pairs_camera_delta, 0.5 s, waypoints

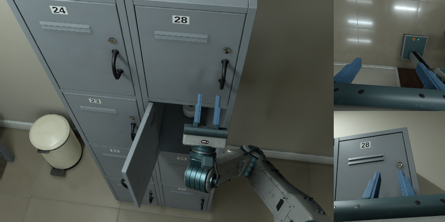R 107 -30 956, 9 -99 -14, 99 10 -5, 34. L -14 852 374, 4 49 87, 14 -87 48, 110. Camera 1477, -4 -49 -87

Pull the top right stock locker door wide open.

R: position x=+23 y=+34 z=+86 rotation rx=-10.0 ry=+9.8 rz=+19.1 | L: position x=+1 y=+0 z=+0 rotation rx=+0.0 ry=-0.1 rz=+0.0
